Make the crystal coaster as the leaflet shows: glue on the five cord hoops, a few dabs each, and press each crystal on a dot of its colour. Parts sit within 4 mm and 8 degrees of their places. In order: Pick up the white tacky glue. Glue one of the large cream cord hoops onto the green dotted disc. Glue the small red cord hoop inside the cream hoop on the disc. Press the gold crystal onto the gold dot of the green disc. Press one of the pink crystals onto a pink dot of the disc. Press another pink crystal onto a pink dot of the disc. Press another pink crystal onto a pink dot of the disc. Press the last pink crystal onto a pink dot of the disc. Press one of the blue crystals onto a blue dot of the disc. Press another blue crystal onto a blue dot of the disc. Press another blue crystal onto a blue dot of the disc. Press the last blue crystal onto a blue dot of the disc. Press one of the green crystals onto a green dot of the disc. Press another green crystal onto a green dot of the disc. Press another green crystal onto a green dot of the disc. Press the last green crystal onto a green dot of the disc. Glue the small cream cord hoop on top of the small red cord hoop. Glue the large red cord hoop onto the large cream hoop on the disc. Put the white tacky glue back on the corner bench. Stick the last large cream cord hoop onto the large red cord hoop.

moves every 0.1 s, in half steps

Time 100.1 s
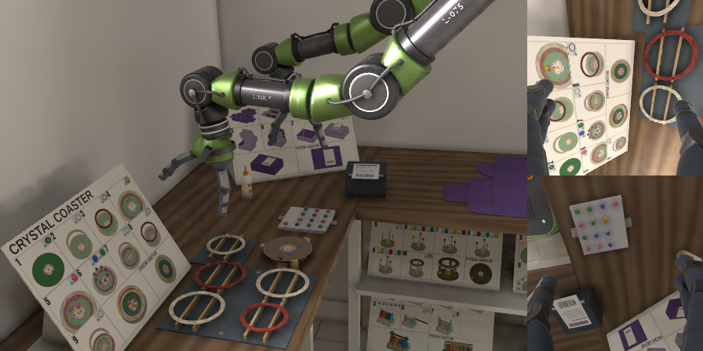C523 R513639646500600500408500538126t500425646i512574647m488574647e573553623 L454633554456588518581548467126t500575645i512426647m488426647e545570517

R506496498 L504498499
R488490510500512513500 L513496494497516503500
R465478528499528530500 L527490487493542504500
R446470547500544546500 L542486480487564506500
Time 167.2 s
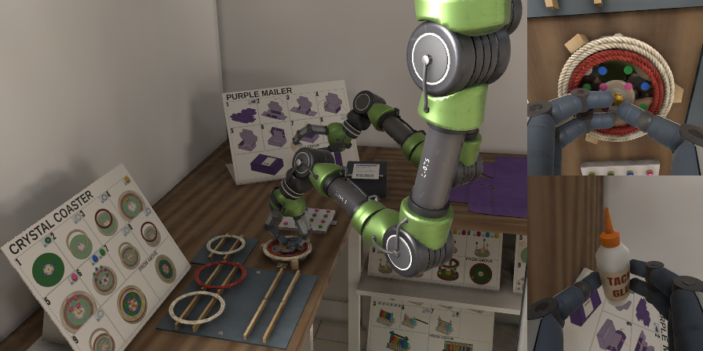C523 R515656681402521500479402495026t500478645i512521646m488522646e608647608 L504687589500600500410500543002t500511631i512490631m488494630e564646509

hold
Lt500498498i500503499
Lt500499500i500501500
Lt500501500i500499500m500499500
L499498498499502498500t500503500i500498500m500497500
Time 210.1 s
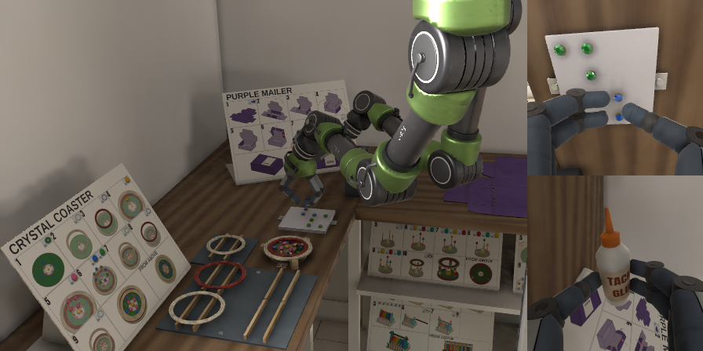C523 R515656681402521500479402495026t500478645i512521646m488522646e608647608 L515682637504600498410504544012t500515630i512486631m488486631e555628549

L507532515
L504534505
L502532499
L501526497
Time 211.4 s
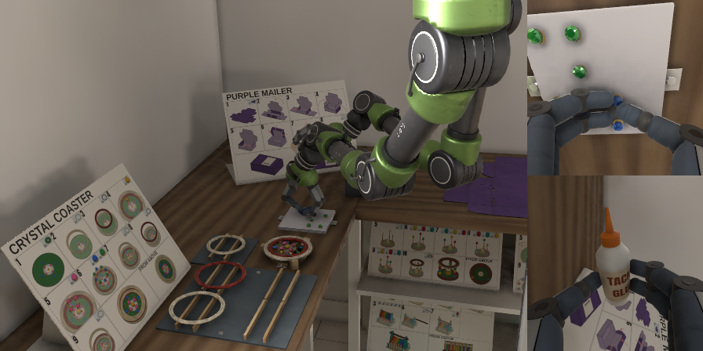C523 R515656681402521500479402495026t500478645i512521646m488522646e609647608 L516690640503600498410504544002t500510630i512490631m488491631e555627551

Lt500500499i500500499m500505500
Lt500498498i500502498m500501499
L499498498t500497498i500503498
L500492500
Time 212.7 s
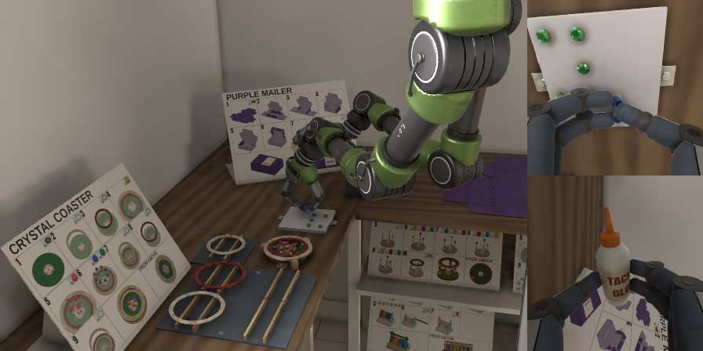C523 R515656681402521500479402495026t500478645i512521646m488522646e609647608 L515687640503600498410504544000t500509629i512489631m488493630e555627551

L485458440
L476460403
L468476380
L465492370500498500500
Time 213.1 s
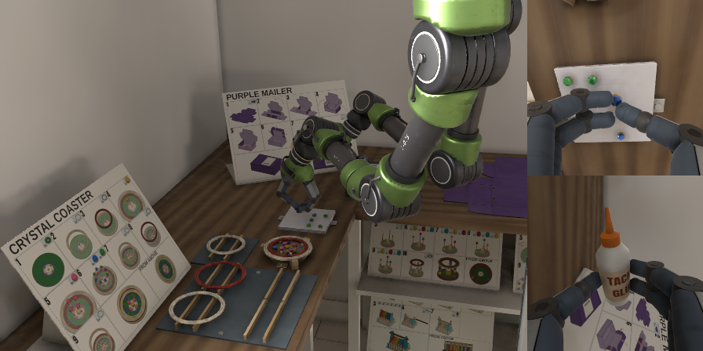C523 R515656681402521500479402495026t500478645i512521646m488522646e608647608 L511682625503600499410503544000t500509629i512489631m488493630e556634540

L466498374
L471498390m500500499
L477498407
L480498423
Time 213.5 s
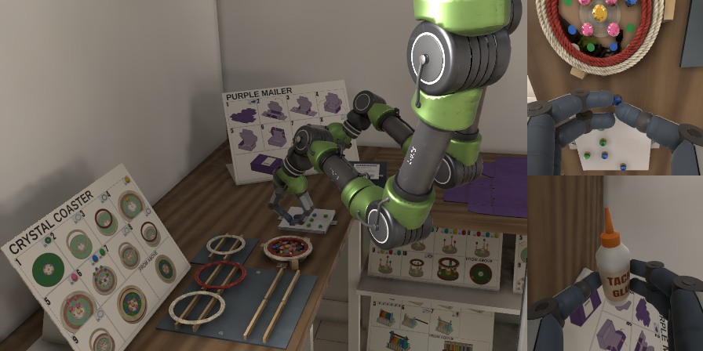C523 R515656681402521500479402495026t500478645i512521646m488522646e608647608 L507681609503600499410503543000t500509629i512489631m488494630e558641525

L483500434
L487504445
L489508453
L494516466
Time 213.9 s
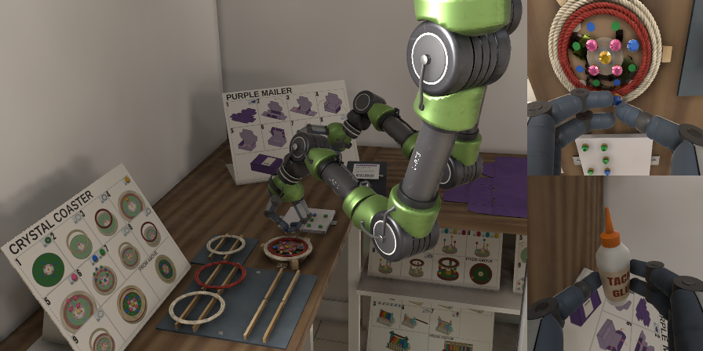C523 R515656681402521500479402495026t500478645i512521646m488522646e608647608 L504682598503600499410503543000t500509629i512489631m488493629e560644518

L495524478
L498526488
L501522496
L501514497
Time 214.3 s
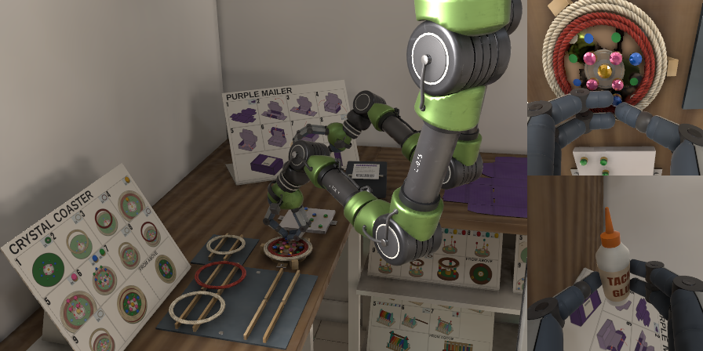C523 R515656681402521500479402495026t500478645i512521646m488522646e608647608 L503686597503600498410504543000t500509629i512489631m488493629e560645516

hold
hold
hold
Lt500499500i500503498
Li500501499
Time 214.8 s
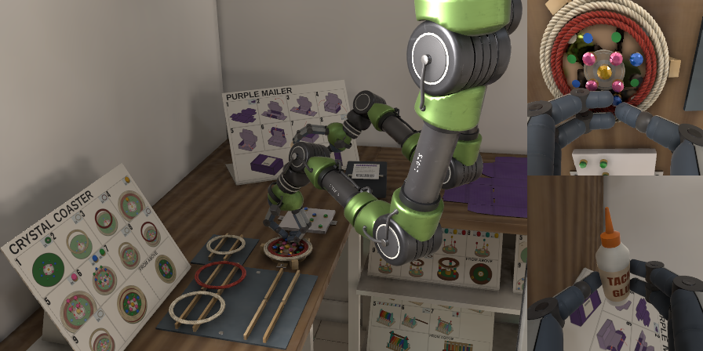C523 R515656681402521500479402495026t500478645i512521646m488522646e608647608 L503687597503600498410503543000t500509629i512489631m488493629e560645516

Lt500501500i500499500m500499500
Lt500502500i500497500m500497500
L499492498498500492500t500504500i500496500m500496500
L501484496494500487500t500505500i500496500m500495500
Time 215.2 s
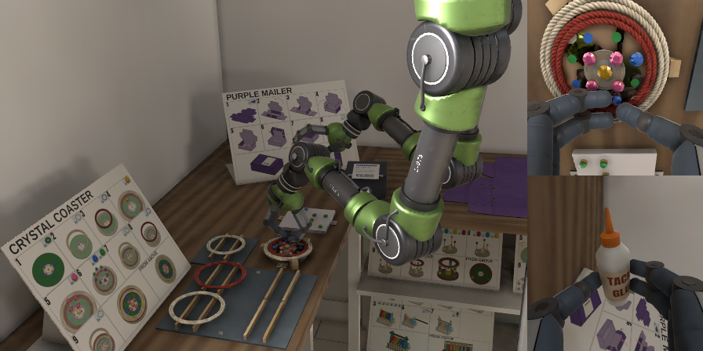C523 R515656681402521500479402495026t500478645i512521646m488522646e608647608 L504687597503600498410504543003t500510629i512488631m488492629e560644516

L507484487494500487500t500505500
L515490481t500503500i500499500m500497501
L514500479m500498501
L510504486i500501499m500498501
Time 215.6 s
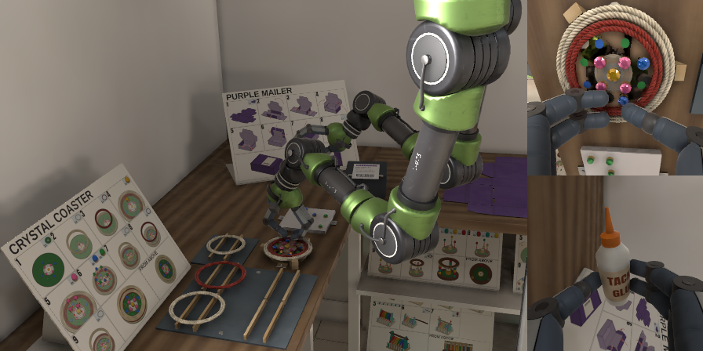C523 R515656681402521500479402495026t500478645i512521646m488522646e608647608 L505685594509599495410511543012t500515629i512485631m488487630e560644517

L505508494
L501510497
L499510498
L501508497
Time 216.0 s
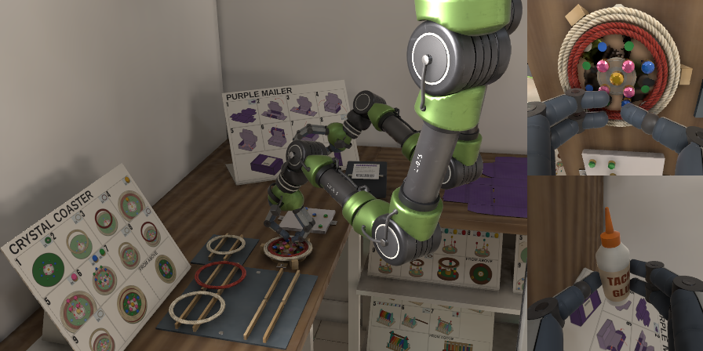C523 R515656681402521500479402495026t500478645i512521646m488522646e608647608 L505686594509599495410510543011t500514628i512486630m488486630e560644516

hold
Lt500502502
hold
Lt500503503
L503496497
L503482497
L510474520501502502500t500503503
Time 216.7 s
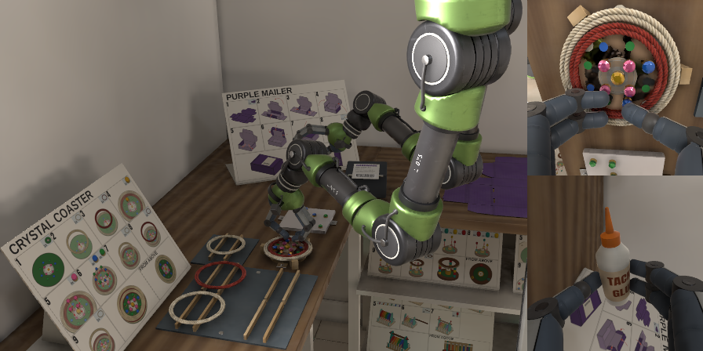C523 R515656681402521500479402495026t500478645i512521646m488522646e608647608 L506686594509599495410510543012t500515630i512486630m488486630e560644516

L526474561503500503500
L542482600504500505500t500499499
L553490622504500507500
L555492627505500509500
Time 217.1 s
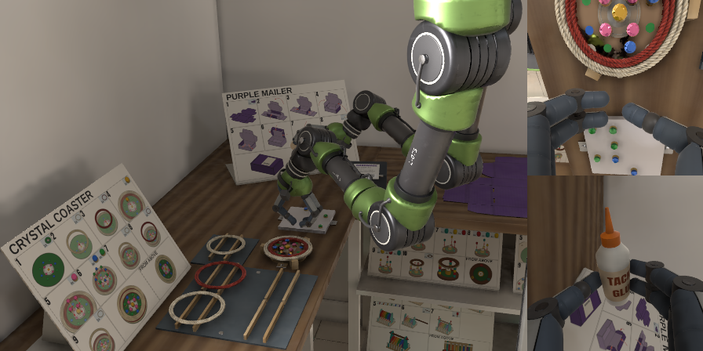C523 R515656681402521500479402495026t500478645i512521646m488522646e608647608 L511683607507600497410508543013t500516630i512486630m488486630e559642525

L554492624505500509500
L548492613504500507500
L543494597504500505500
L536496581504500505500
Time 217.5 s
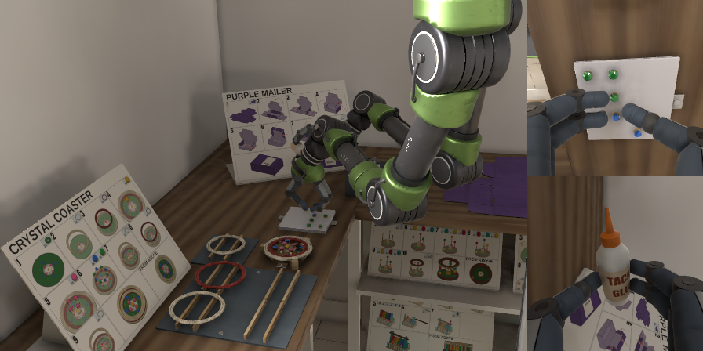C523 R515656681402521500479402495026t500478645i512521646m488522646e608647608 L520682629502600499410502543012t500515630i512486630m488486630e559636538

L529500564
L522508550503500503500
L515520533
L509532516
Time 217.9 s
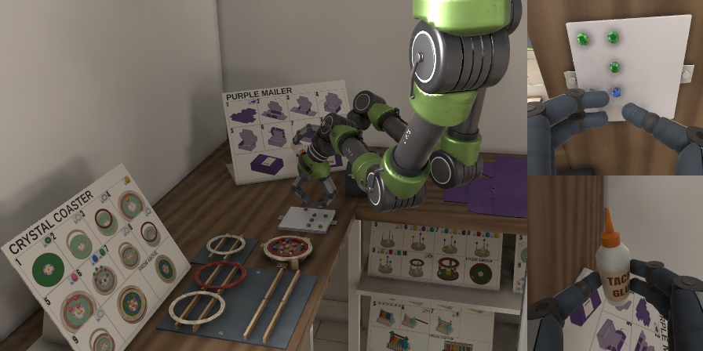C523 R515656681402521500479402495026t500478645i512521646m488522646e608647608 L523684638500600499410501543012t500515630i512486630m488486630e560632546

L504534505
L502532499
L501526497
L501520497
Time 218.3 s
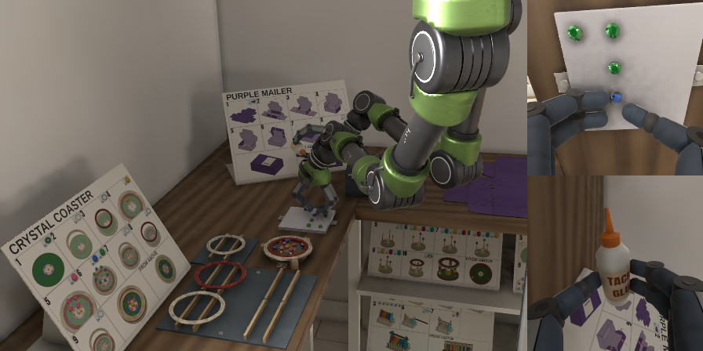C523 R515656681402521500479402495026t500478645i512521646m488522646e608647608 L523689638500600500410500543012t500515630i512486630m488486630e560631547

hold
hold
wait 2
Lt500495500i500505500m500505500
hold
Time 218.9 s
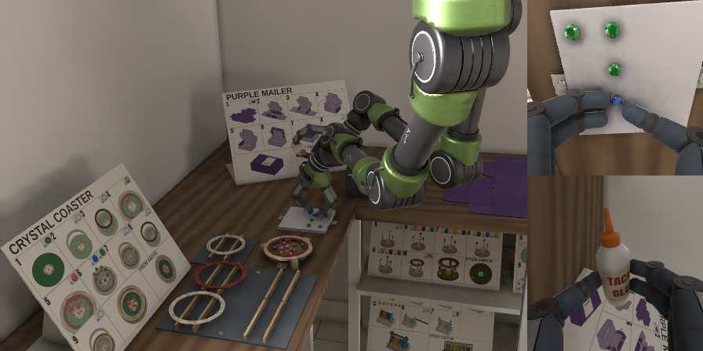C523 R515656681402521500479402495026t500478645i512521646m488522646e608647608 L523690638500600500410500544011t500514630i512487630m488487630e560631547

Lt500495500i500505500
Lt500495500i500505500m500505500
Lt500495500i500501500m500505500
Lt500500499
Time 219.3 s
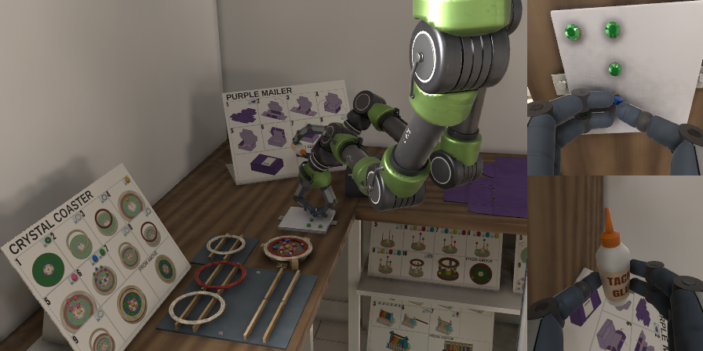C523 R515656681402521500479402495026t500478645i512521646m488522646e608647608 L523690638500600500410500543001t500509630i512490632m488493630e560631547

L501498497t500498498i500503498m500500499
L501492497t500497497m500499499
L501484497
L501476497t500496498i500504498
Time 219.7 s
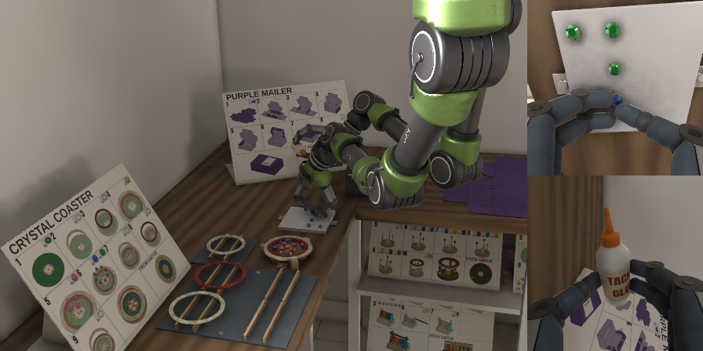C523 R515656681402521500479402495026t500478645i512521646m488522646e608647608 L523689638500600500410500543000t500509629i512490631m488494630e560631547

Lm500501500
L501488497
hold
hold
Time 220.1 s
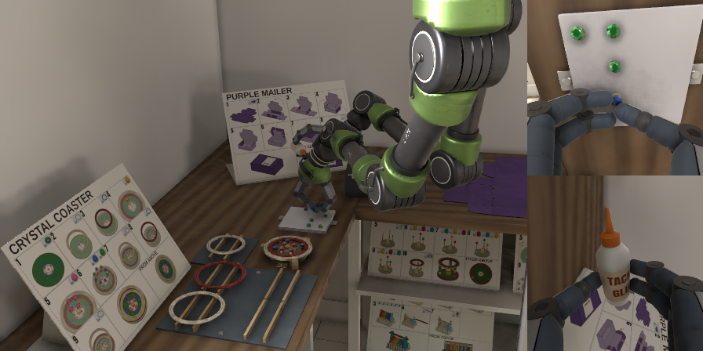C523 R515656681402521500479402495026t500478645i512521646m488522646e608647608 L523687638500600500410500544000t500509629i512489632m488495629e560631546

hold
L492476473
L483458447
L473460414
L466476393
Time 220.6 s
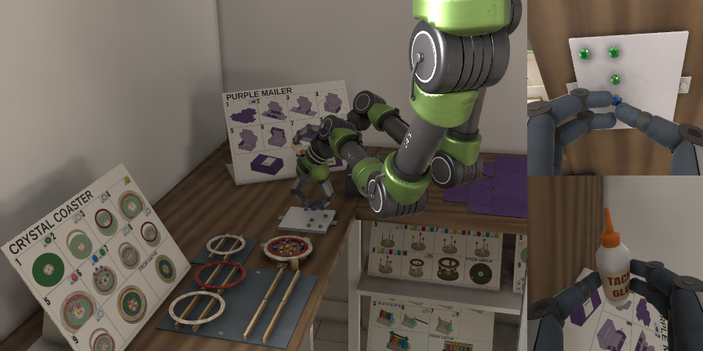C523 R515656681402521500479402495026t500478645i512521646m488522646e608647608 L521682632500600500410500544000t500509629i512489632m488495629e560635541

L462492380
L461496376
L461498376
L461498378
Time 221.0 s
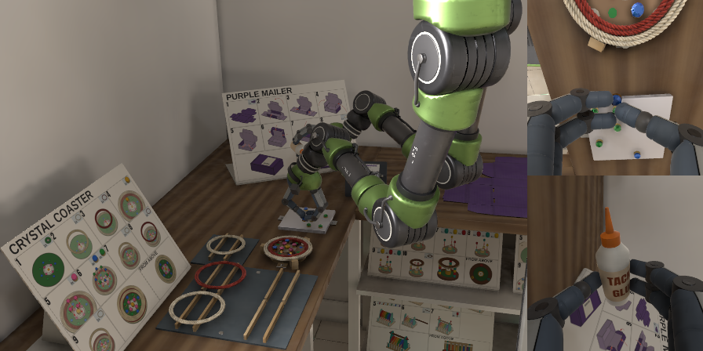C523 R515656681402521500479402495026t500478645i512521646m488522646e608647608 L514681612500600500410500543000t500509629i512489632m488495629e561642525

Rt500507498m500492497 L464500388
L467500397
L473500414
L477498428
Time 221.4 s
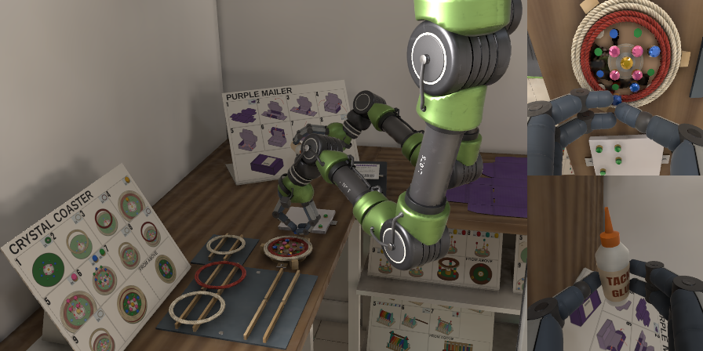C523 R515656681402521500479402495026t500478645i512521646m488521646e608647608 L509681594500600500410500544000t500509629i512489632m488495629e564646512

L481498439
L483500447
L486504454
L487510460501500502500
